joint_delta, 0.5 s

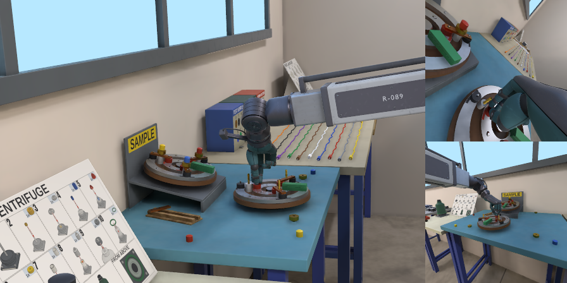R joints 3 81 58 -38 -78 89, 605 -134 916, 0 0 -100, 9 -100 0, 0, tips 15 41 120, 24 54 121, 6 53 122, -8 30 73, -18 31 64. Torso joints 700. Base. Camera 273 1433 1369, 27 -94 -21, -96 -27 -4

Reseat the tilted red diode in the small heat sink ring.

R499502498499499500529t500485502i500515502m500516501r500500505l500501507 B500500500
